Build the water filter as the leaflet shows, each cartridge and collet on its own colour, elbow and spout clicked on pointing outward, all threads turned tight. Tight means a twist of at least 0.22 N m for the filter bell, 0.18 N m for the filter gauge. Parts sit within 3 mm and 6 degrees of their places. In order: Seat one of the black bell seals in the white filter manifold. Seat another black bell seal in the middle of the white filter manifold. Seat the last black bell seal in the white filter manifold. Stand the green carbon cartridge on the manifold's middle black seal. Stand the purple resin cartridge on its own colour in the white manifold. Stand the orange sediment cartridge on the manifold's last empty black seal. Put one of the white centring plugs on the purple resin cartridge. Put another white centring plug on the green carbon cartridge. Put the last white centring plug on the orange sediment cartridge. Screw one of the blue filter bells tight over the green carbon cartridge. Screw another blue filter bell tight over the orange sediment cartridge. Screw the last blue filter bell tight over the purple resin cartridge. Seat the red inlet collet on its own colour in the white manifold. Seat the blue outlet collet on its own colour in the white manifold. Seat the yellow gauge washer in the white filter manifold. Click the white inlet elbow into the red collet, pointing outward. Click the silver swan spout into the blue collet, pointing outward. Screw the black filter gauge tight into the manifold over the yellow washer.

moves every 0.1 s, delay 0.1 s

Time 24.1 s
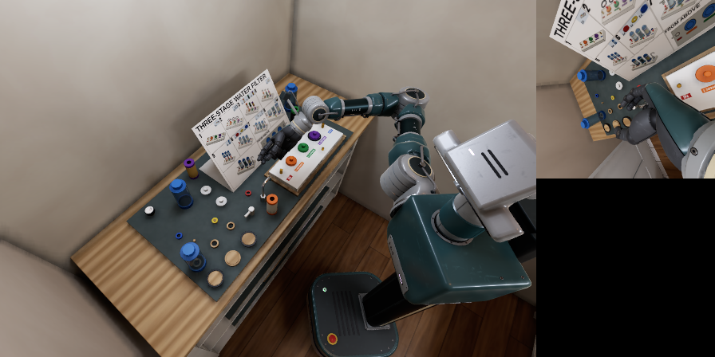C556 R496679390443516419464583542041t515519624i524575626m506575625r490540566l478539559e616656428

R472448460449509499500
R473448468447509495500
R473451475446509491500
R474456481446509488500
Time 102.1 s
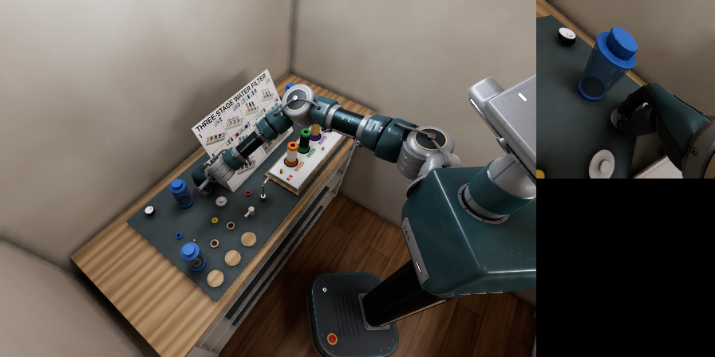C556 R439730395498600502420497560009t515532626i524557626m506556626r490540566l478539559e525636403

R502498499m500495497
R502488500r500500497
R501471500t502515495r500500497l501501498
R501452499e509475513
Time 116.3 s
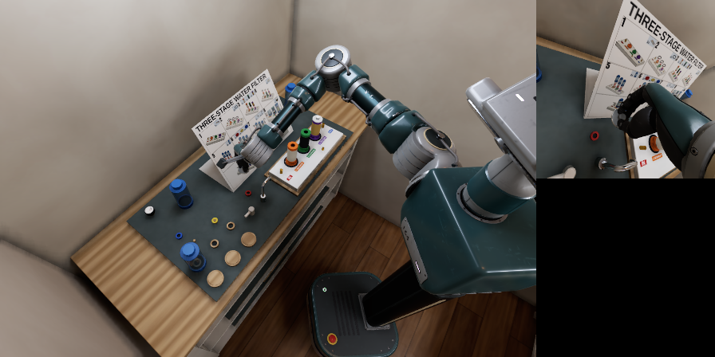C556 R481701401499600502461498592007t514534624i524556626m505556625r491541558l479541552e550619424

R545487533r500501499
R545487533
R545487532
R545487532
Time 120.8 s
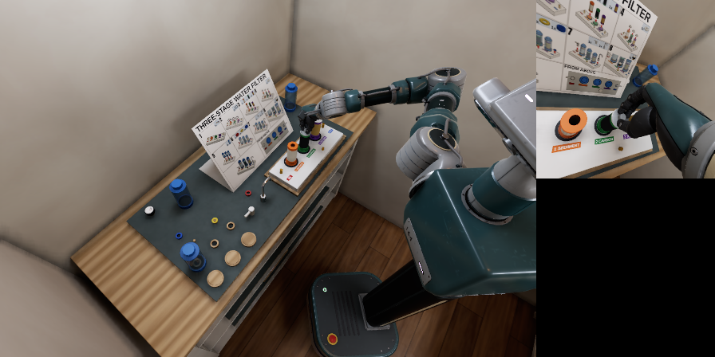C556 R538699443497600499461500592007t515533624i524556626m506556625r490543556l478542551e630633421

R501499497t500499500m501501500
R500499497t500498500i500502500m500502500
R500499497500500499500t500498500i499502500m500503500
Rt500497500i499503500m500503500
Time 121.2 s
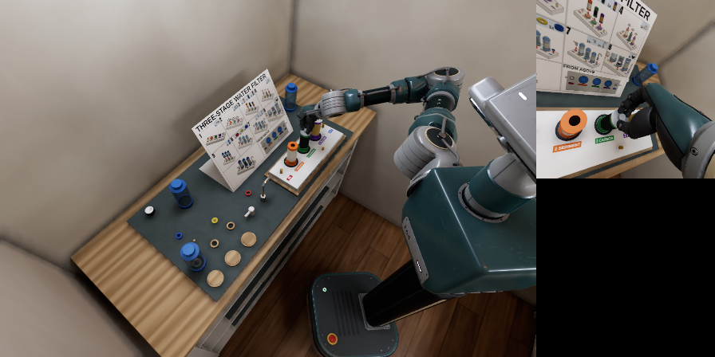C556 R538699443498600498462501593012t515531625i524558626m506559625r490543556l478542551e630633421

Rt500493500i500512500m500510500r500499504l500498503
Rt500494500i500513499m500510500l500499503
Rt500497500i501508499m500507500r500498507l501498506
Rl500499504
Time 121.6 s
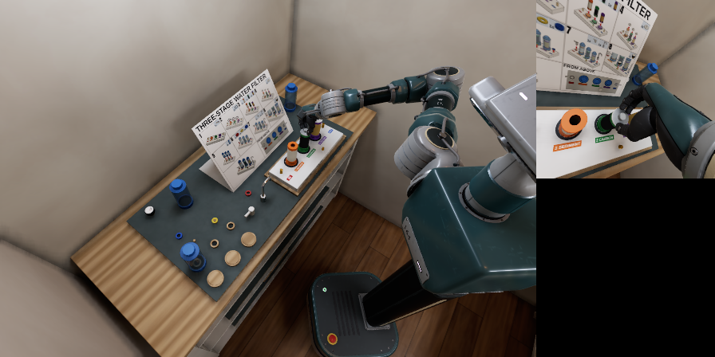C556 R538699443498600498462502593028t515525625i523569625m506568625r490542559l478541553e630633421

R500497499i500499500r500500504l500500503
R500493499r500500502l500500502
R501488501r500500502
R502484503i500499500e505502497
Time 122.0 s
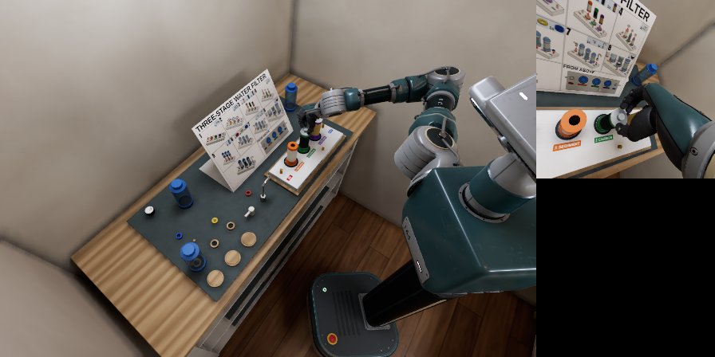C556 R538697443498600498462501593028t515525625i523569625m506569625r490541564l478540557e630633421

R503484504r500500502l501500501
R502487504
R501492502
Rl500499501
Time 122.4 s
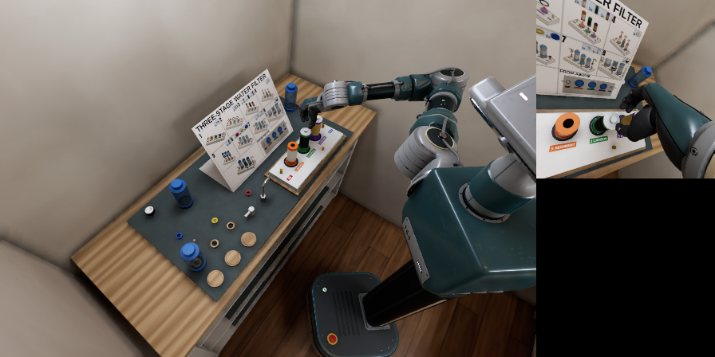C556 R539691445498600498463501593028t515525625i523568625m506569625r490541566l479540559e632633420

hold
R500500499
hold
R500499500
R500494503500499500500
R500491510500497500500
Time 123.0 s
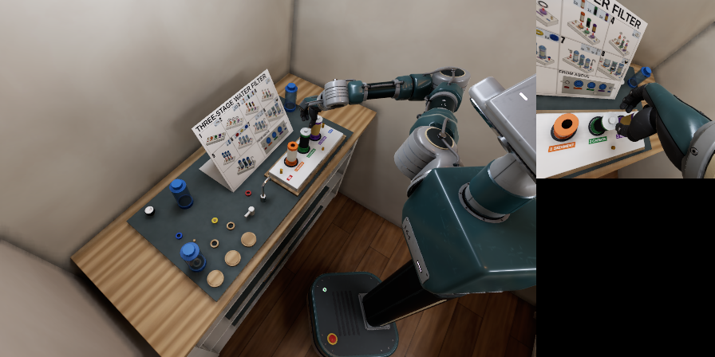C556 R539691445498600498462502593028t515525625i523568625m506569625r490541566l479539560e632633420

R502496526501492499500
R503506541502487497500e501497500
R503513552503484497500e496496503
R501514555504483497500e489495507
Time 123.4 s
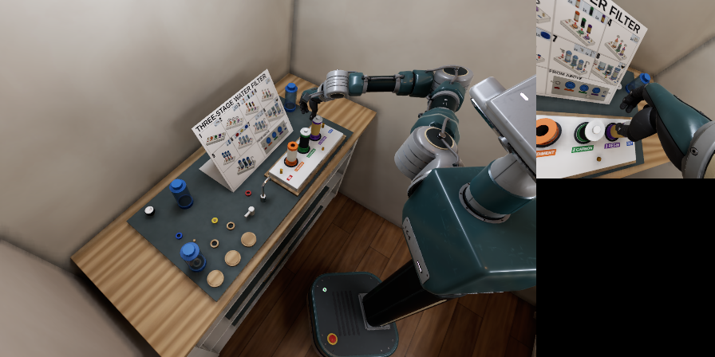C556 R540691457501600499451502587028t515525625i523568625m506569625r490541566l479539560e633631420

R495515555504482497500e482495511
R488515553504482497500e472498515
R478515550505482498500
R471515547505482498500
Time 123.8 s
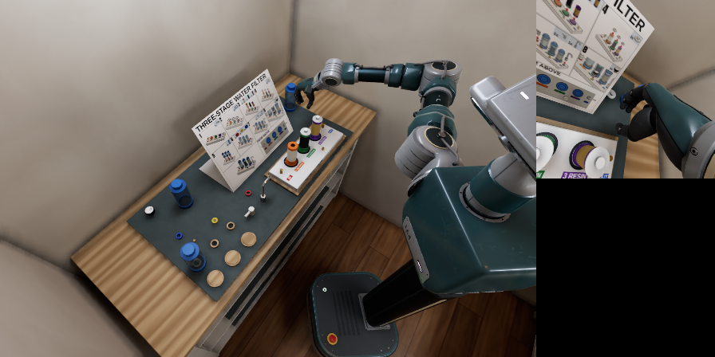C556 R538697480505600504431501573028t515525625i523568625m506569625r490541566l479539560e626629424

R464516542505482498500
R461515538504483499500
R463514532504485499500
R469513526504487500500
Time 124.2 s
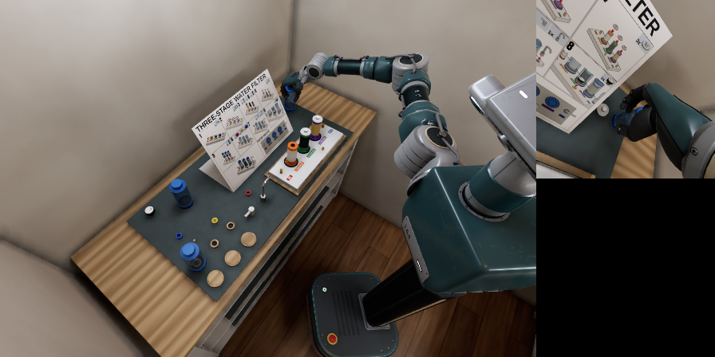C556 R524704497506599510416499554028t515525625i523568625m506569625r490541566l479539560e606629431

R479512517504491500500
R490511509
R498508501
R501503497
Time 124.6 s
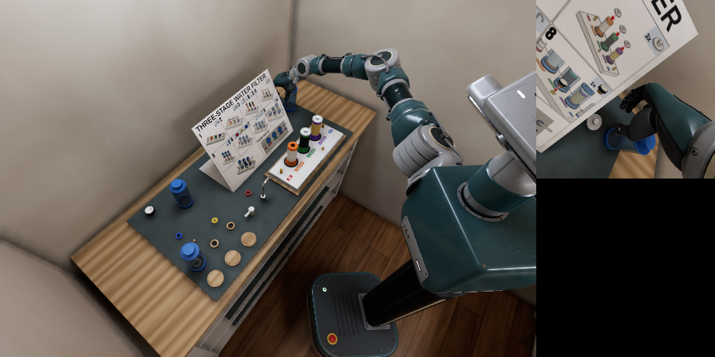C556 R516710504505599514411498545028t515525625i523568625m506569625r490541566l479539560e588628433

hold
hold
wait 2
R502499495
R502506493499499499500
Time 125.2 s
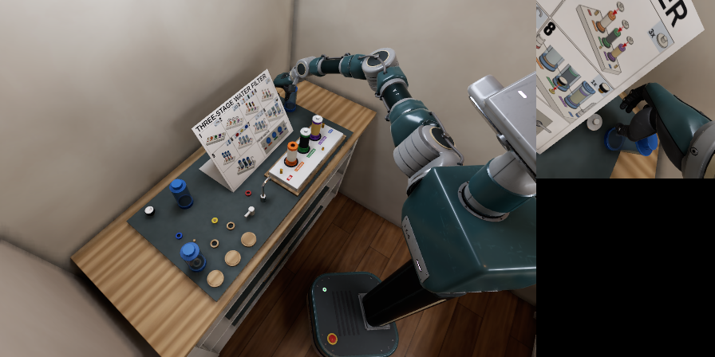C556 R516710505505599514411498545028t515525625i523568625m506569625r490541566l479539560e586627433

R502514490499498499500
R502523487498498498500
R502527486498498497500
R501523488
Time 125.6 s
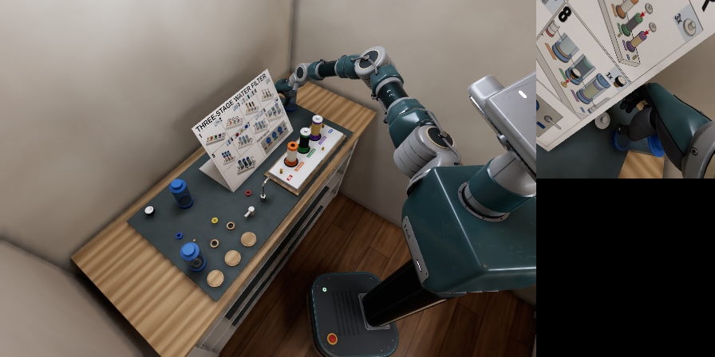C556 R517718502507599512410501543028t515525625i523568625m506569625r490541566l479539560e581626432

R501515491
R503511494
R503510495
R503510495
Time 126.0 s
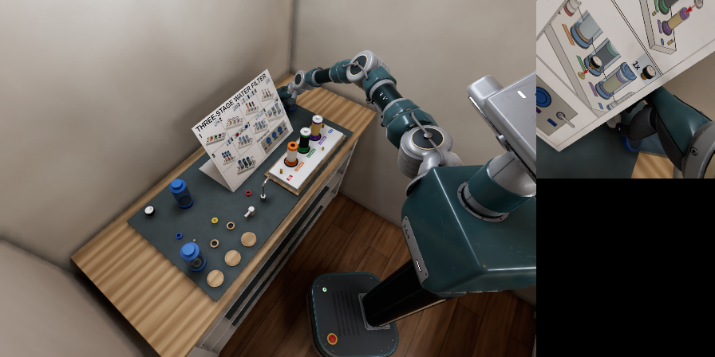C556 R516725500508599512409502542028t515525625i523568625m506569625r490541566l479539560e576628432

R502511495t500506499i500497500m500496500
R502512497i500496500
R502512498t500506500m500495500
R502507498i500496500m500495500
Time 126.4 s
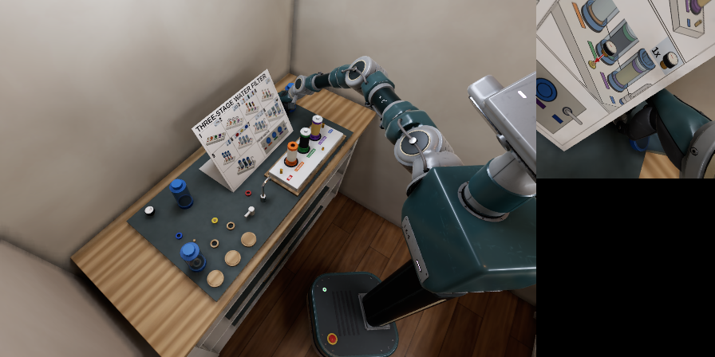C556 R517730500508599512409502542020t515530624i523565625m506565625r490541566l479539560e575632431

R502504497t500503500i500497500m500496500
Rt501505500i500496500m500495500
Rt501506500i500495500m500501500
hold
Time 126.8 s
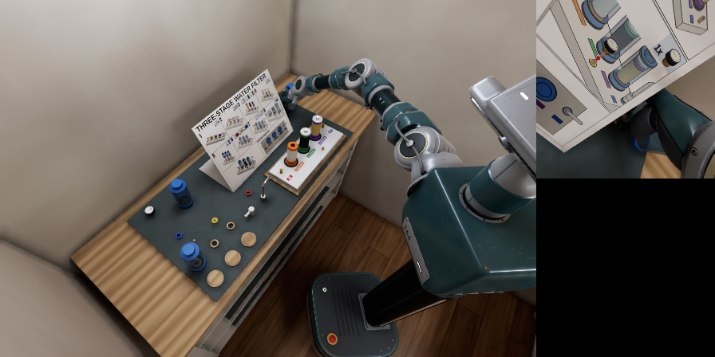C556 R517730500507599512410501543015t515532625i524562625m506561625r490541566l479539560e575634431

Rt501504498i499500500m500498499
Rt501509497i499498499m500495499r500500498l500500498
Rt502513495i499495498m500492497r500500497l501500497
Rm500494498
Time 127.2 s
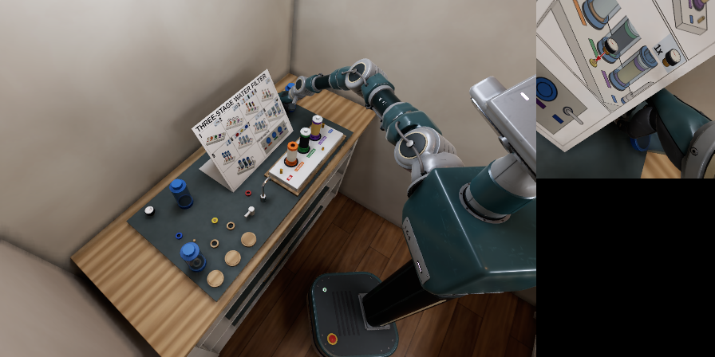C556 R517730500507599512410501543014t514532625i524562625m506561625r490541565l478539559e575634431

Rr500500497l501501497
Rm499494498r500500497e501509499
hold
Rr500500497l500500498e501511500
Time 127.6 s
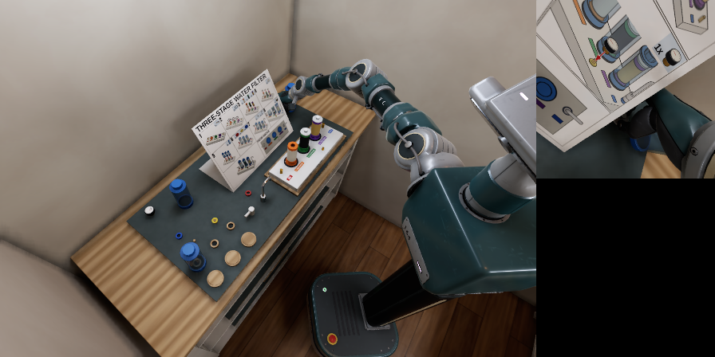C556 R517730500507599512410501543013t514532624i524561624m506560625r490541562l479540555e576635431

hold
Re503512499
Rr499501497l500501498
Re504512498
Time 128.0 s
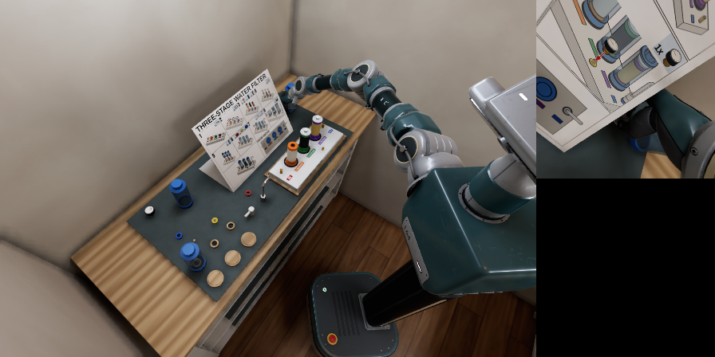C556 R517730500507599512409501542013t514532624i524560624m506560625r491541559l479540553e577636431

R502504497
Re505514498
Rr500501499l500501499
Re505515498
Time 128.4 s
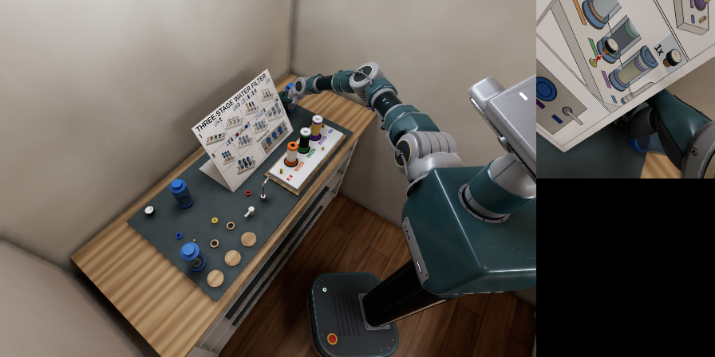C556 R516730500507599512409501542013t514532624i524560624m506560625r490541557l479541552e579638431

R503504497
Re505516498
Re506519497
Re507521496
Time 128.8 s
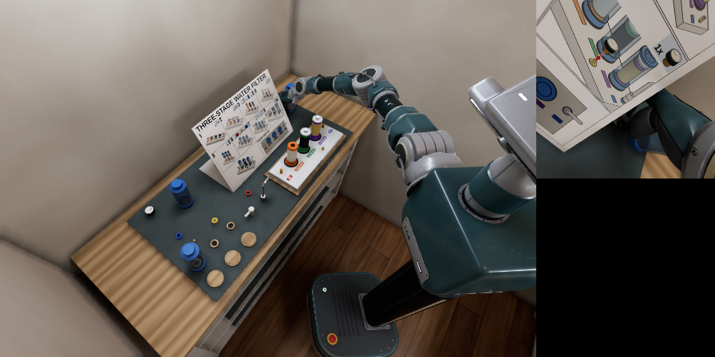C556 R516730500507599512409501542013t514532624i524560624m506560625r490542556l478542551e581640431

R503504498e505520495
Re503520495
Re503521494
Re503522493
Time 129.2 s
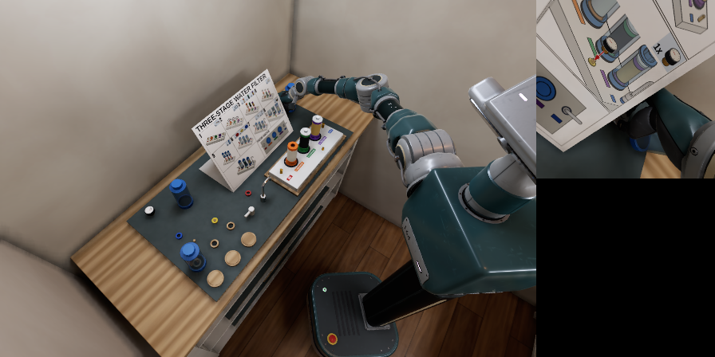C556 R516730500507599512409501542013t514532624i524560624m506560625r490542556l478542551e584646430

Re503523492
R503504497e501523492
Re499523491
Re497524490
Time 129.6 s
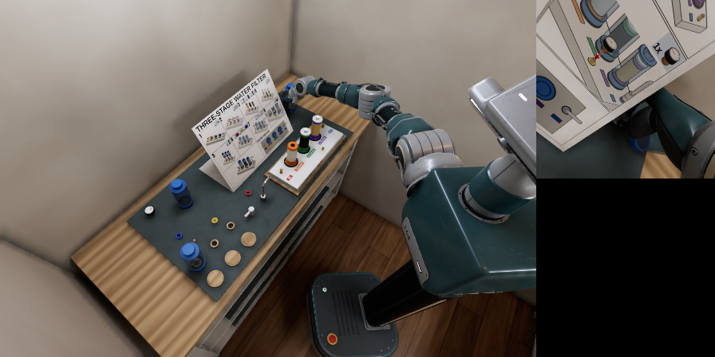C556 R516730500507599512409501542013t514533624i524561625m506560625r490542556l478542551e586653427

Rr500501499e495524489
R502504497m500496498e493524489
Rt500508498e490522488
R502500497e492516491
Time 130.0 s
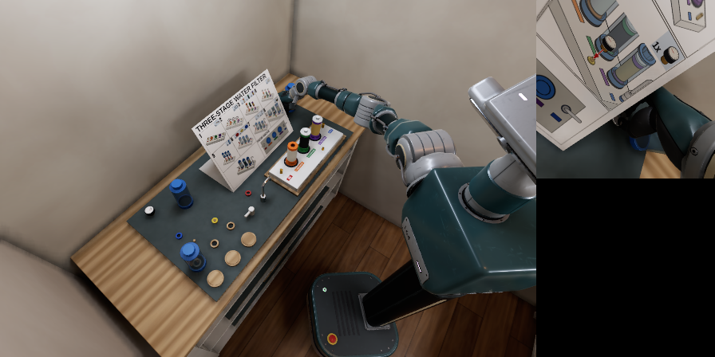C556 R517730500507599512409501542008t515537623i524561625m506559624r490543556l478542551e586661424

R501491498e497505497
R501479499i499494498m500495498
R499465501
R500457502
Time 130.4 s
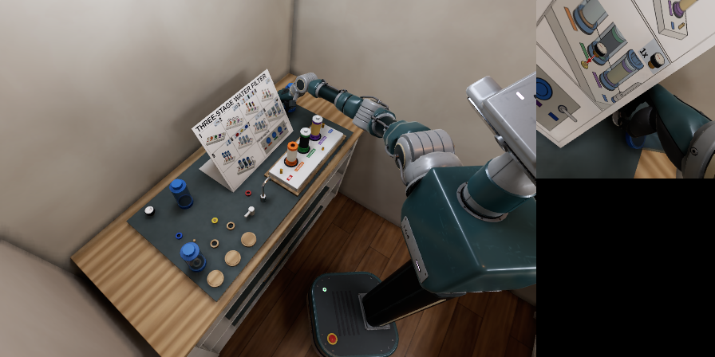C556 R517725500508599512409502542008t515537624i524560625m506559624r490543556l478542551e587664422

R502451506
R508450501500501500500
R517449491
R525452477499502500500
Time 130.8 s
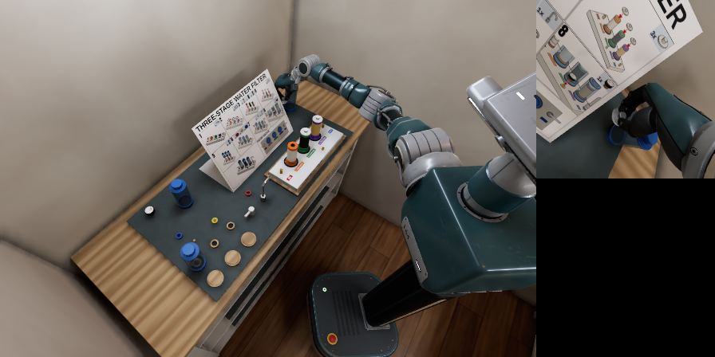C556 R518707502508599512410502543008t515536624i524560624m506558624r490543556l478542551e591657426

R528455463500502500500
R526464450500503500500
R521476439500504499500
R515488433499505499500e527526476
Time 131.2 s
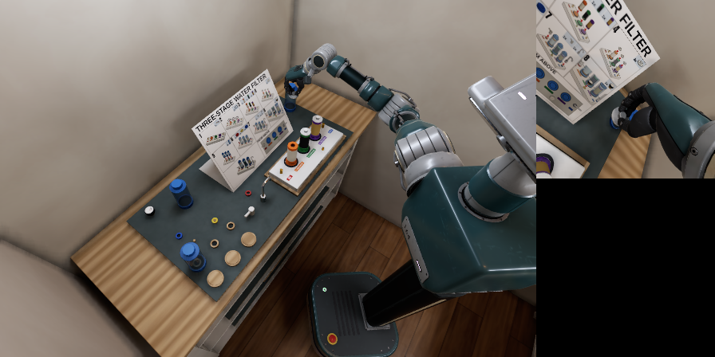C556 R528690487508599513411501546008t515536624i524560624m506558624r490543556l478542551e608660422

R508495429499505499500
R501498429499505500500
R494502429499505500500
R488505431498506500500
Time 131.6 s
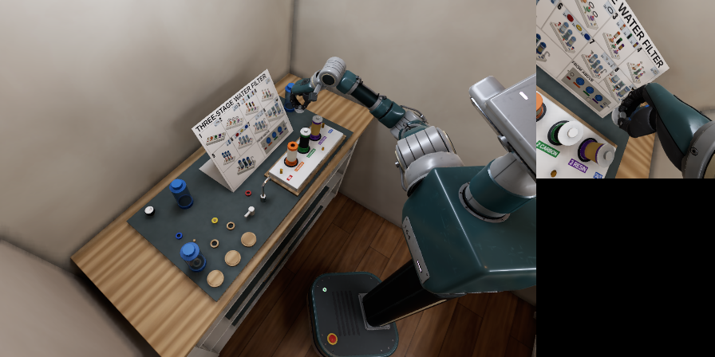C556 R532687460509599512415501552008t515536624i524560624m506558624r490543556l478542551e618669413

R484507436498505499500
R482507443499505499500
R482508449499504500500
R485509458500503500500e490503502
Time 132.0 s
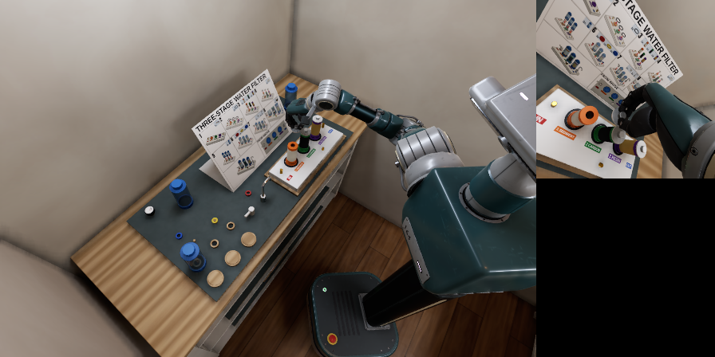C556 R525690433510599511419502559008t515536624i524560624m506558624r490543556l478542551e617674410

R491512473499502500500e496502501
R497512487
R500508496
R500503498
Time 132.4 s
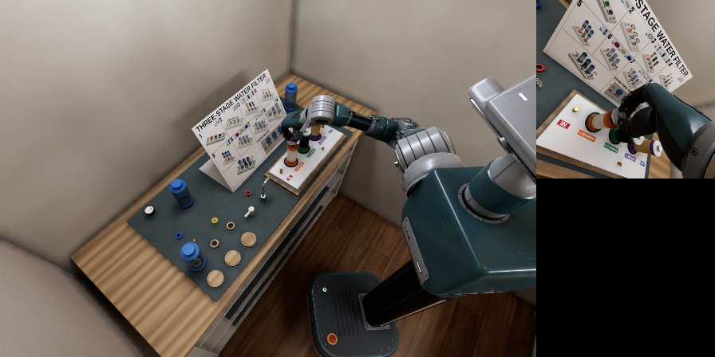C556 R523694426510599510420502560008t515536624i524560624m506558624r490543556l478542551e615674410

R500500499
hold
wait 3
R502500498497500502500
R504501498495500504500
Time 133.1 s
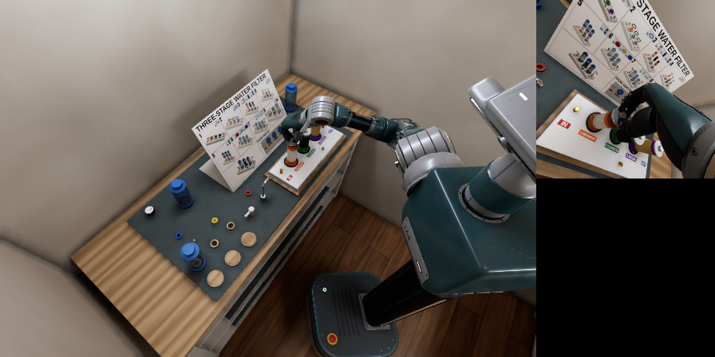C556 R523695426510599510420503560008t515536624i524560624m506558624r490543556l478542551e616675410

R505502498494500505500
R504501498494500505500
hold
R501500499
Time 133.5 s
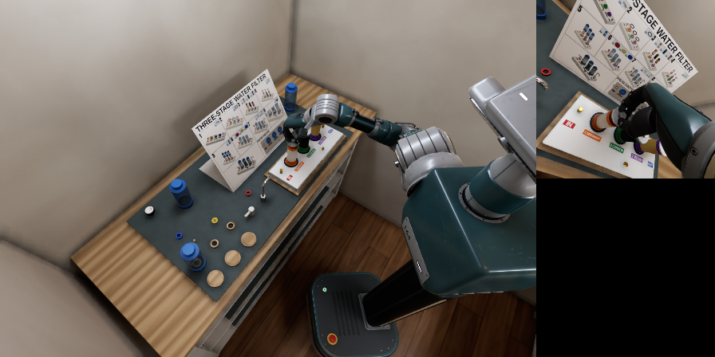C556 R524695425505600502420503560008t515536624i524560624m506558624r490543556l478542551e619677406

hold
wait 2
R500502499
R500505499
R500506499
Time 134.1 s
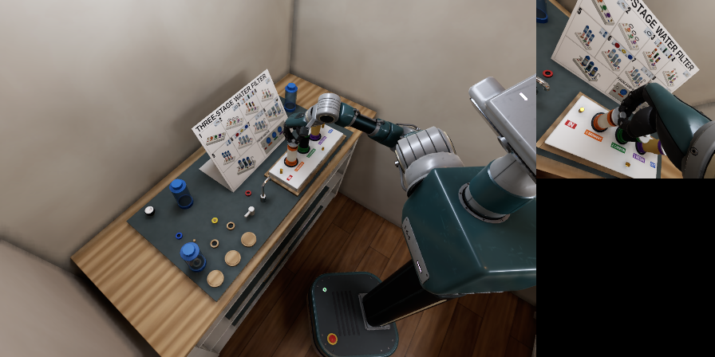C556 R524696425504600501420503560008t515536624i524560624m506558624r490543556l478542551e619678405

R500505498
hold
hold
hold
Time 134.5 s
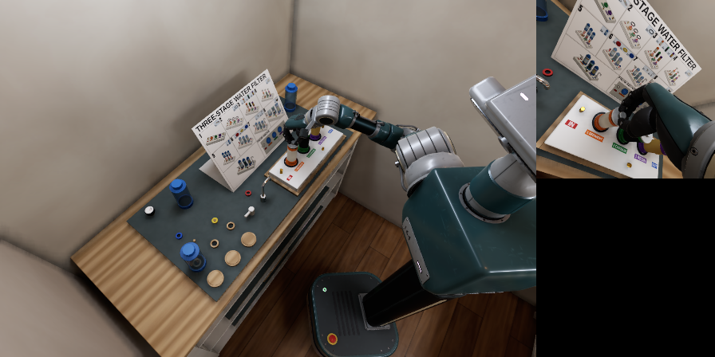C556 R524697425504600501420502560008t515536624i524560624m506558624r490543556l478542551e619678404

R500501499
Rt499508497m500497499
hold
R500501499
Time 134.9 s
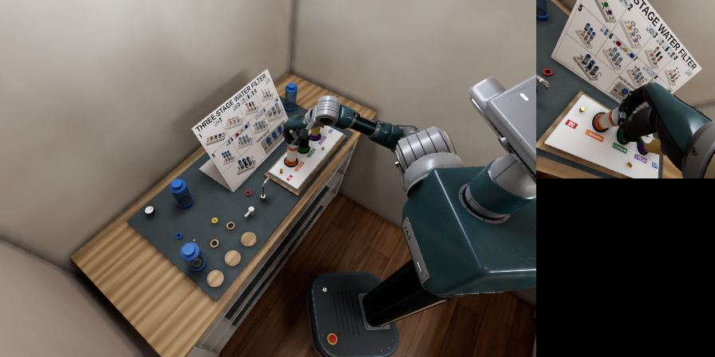C556 R524698425504600501420503560008t514536624i524560624m506559624r490543556l478542551e619678404

hold
hold
R501504498
R501508498
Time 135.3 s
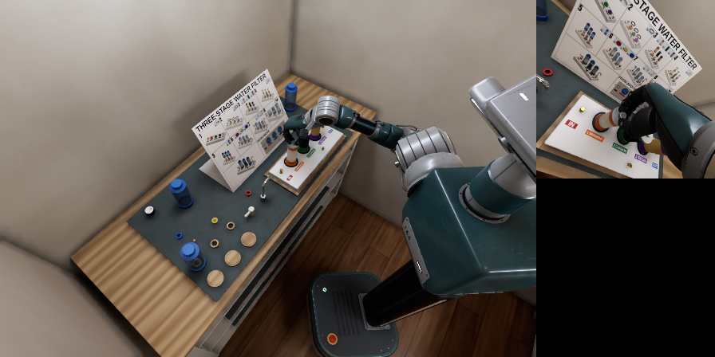C556 R524698425504600501420503560008t514536623i524560624m506559625r490543556l478542551e619678404

R502510498499500499500
R502512498
hold
Rt503510497i499497499m500496498
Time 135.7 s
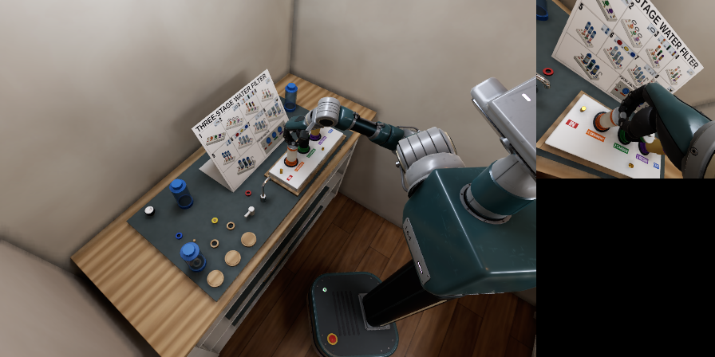C556 R524699425503600501420502560007t513536623i524559624m506559624r490543556l478542551e620679403

hold
hold
R501505498500501498500t501505499i499498500m500498499
R501500498500502498500t500499500i500499500m500499500
R501499499i500501500m500501500
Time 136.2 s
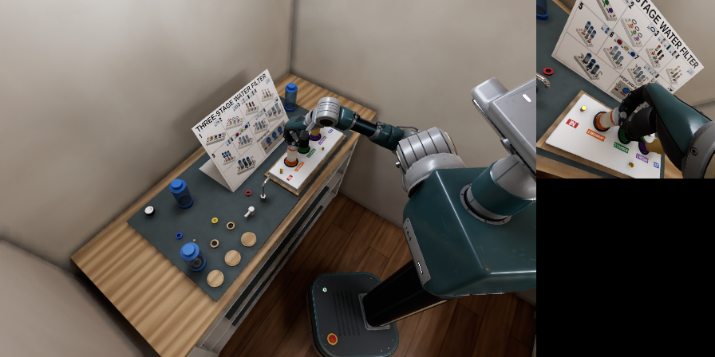C556 R525699425504600500421503561008t514537623i524560624m506559624r490543556l478542551e620679404

Rt500498500i500502500m500502500
R501499498500500500500t500498500i500503500m500503500
Rt500497500i500503500m500503500
Rt500493501i500507501m500507501r500499504l500499503
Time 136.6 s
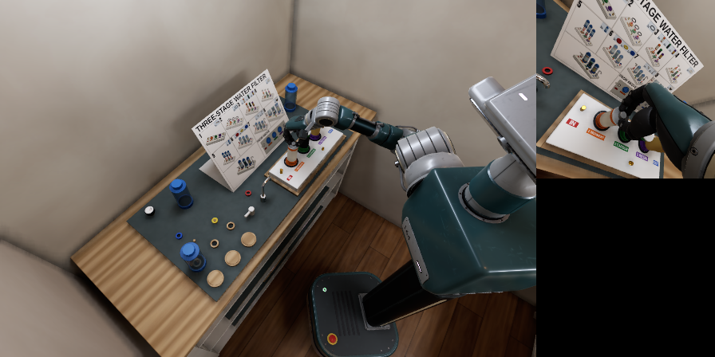C556 R525699425505600500421504561013t514534623i524562624m506562624r490543556l478542551e620679404

Rt501493500i500508501
Rt501494501i500506501r500498507l501498506
R500496499i500505501m501502500l500499503
R500492499m501502500r500500504l500500503
